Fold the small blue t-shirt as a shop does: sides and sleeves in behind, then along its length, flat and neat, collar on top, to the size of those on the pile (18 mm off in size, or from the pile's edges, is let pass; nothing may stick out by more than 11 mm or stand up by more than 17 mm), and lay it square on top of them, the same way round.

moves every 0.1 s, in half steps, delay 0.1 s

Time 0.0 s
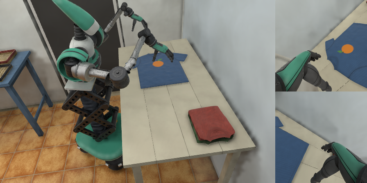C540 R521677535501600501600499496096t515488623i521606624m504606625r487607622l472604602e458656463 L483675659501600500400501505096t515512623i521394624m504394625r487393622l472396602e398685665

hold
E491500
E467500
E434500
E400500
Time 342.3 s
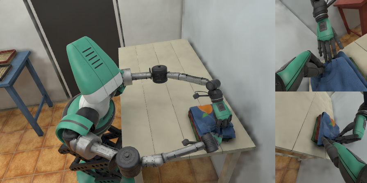C540 R565728389518598489529505596030t556604574i527644597m504653602r482645598l460622585e471681354 L582715419508600497480505598000t514460626i522449626m502451626r487453622l472451609e513680497

R499510505
hold
hold
hold
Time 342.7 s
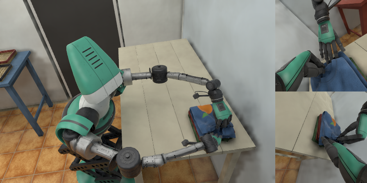C540 R565729390518598489529505596030t556604574i527644597m504653602r482645598l460622585e471682354 L582714419508600497480505598000t514460626i522449626m502451626r487453622l472451609e513680497

R499502498
R499504498
R499506498
R499508498
R499508498
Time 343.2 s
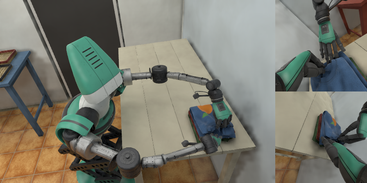C540 R565730390519598489529505596030t556604574i527644597m504653602r482645598l460622585e471682354 L582714419508600497480505598000t514460626i522449626m502451626r487453622l472451609e513680497

R499508498m501500500
R501510497i500499500
R501510497
R500508500
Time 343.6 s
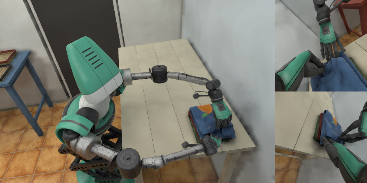C540 R565732389519598490529505596030t556604574i527644596m504654601r482645598l460622585e471683354 L582714419508600497480505598000t514460626i522449626m502451626r487453622l472451609e513680497

R500506500m500499501
hold
hold
Rm501499502
Ri500499502
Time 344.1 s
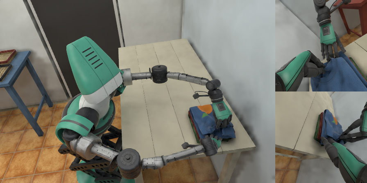C540 R565733389519598490529504596030t556604574i527644596m504654601r482645598l460622585e471684354 L582714419508600497480505598000t514460626i522449626m502451626r487453622l472451609e513680497

hold
hold
Ri500498502m500499500
hold
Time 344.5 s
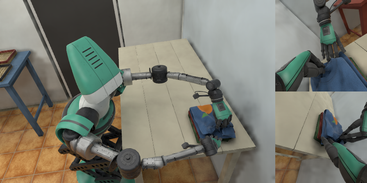C540 R565733389519598490529504596030t556604574i527644596m505654602r482645598l460622585e471684354 L582714419508600497480505598000t514460626i522449626m502451626r487453622l472451609e513680497

Rm500499501
hold
hold
hold
hold
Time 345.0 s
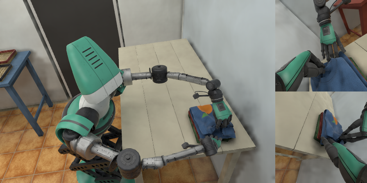C540 R565733389519598490529505596029t556604574i527643597m504653602r482645598l460622585e471684354 L582714419508600497480505598000t514460626i522449626m502451626r487453622l472451609e513680497

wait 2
Ri500500501
Rm500499500
hold
Ri501500499
Ri501501498
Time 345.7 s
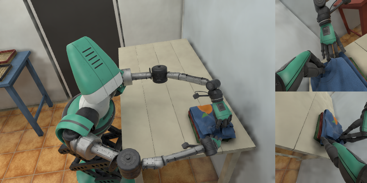C540 R565733389519598490529505596029t556604574i527644597m504653602r482645598l460622585e471684354 L582714419508600497480505598000t514460626i522449626m502451626r487453622l472451609e513680497

hold
R500502500i500501498
R500504500
R499506498
R499506498i501502496m501500501
